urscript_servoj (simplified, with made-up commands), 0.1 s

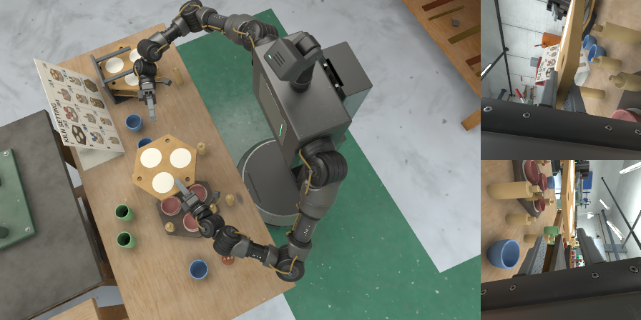R joints 40 58 -48 93 -38 42 127, 532 -247 187, 17 97 -15, -12 18 98, 48. L joints 31 37 -42 107 -30 10 138, 523 53 190, 29 -95 -4, -1 4 -100, 12. Torso joints 751. Base. Camera 420 487 1495, -11 -31 -94, -93 37 -2
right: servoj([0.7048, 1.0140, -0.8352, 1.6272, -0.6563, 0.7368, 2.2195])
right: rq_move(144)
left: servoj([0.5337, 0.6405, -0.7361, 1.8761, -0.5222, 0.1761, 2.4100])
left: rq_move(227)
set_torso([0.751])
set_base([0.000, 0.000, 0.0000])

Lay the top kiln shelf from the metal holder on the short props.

right: servoj([0.8176, 1.0259, -0.9257, 1.6033, -0.7470, 0.6642, 2.0694])
left: servoj([0.3537, 0.6954, -0.6666, 1.9764, -0.3771, 0.1004, 2.3606])
left: rq_move(255)
set_base([0.000, 0.000, -0.0004])
